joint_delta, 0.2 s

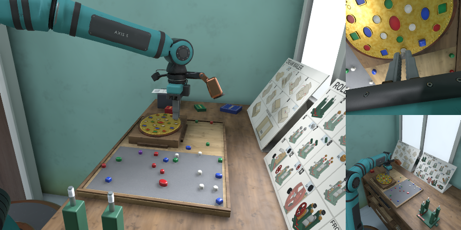R joints -52 6 101 0 73 34, 453 512 88, -1 0 -100, -31 95 0, 10. Camera 858 -190 389, -48 80 -35, 86 52 1

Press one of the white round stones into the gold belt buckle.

R500502511500487500490
